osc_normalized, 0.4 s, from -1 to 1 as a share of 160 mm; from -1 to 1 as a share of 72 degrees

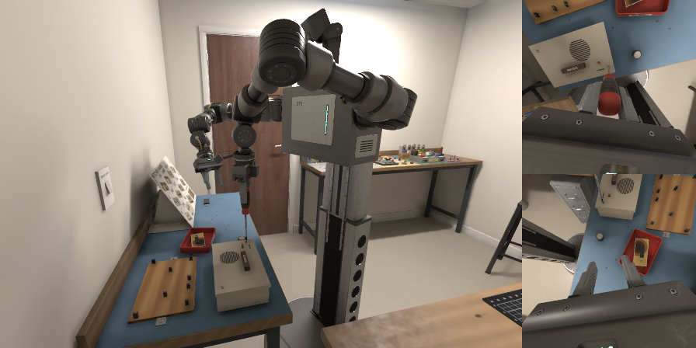R 424 -250 213, -4 57 -82, 100 7 0, 44. L 411 -5 235, -1 0 -100, -73 -68 1, 29. Base. Camera 762 637 518, -52 -81 -27, -84 54 0

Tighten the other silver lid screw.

[0.000, 0.000, 0.000, 0.000, 0.000, 0.000, 0.19, 0.007, -0.004, 0.005, 0.000, 0.001, 0.719, 0.98, 0.000, 0.000, 0.000]
